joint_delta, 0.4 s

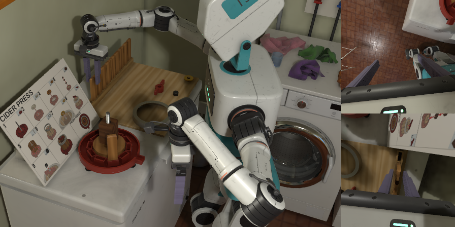R joints 99 44 -97 63 -84 92 -48, 575 -360 137, 0 0 -100, 92 -39 0, 32. L joints 153 82 -117 130 -60 111 -128, 270 340 259, 0 0 -100, 0 -100 0, 128. Torso joints 378. Base. Camera 377 1271 1243, -6 -78 -62, -100 5 5

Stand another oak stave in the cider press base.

R501500500500500501500468 B500500500
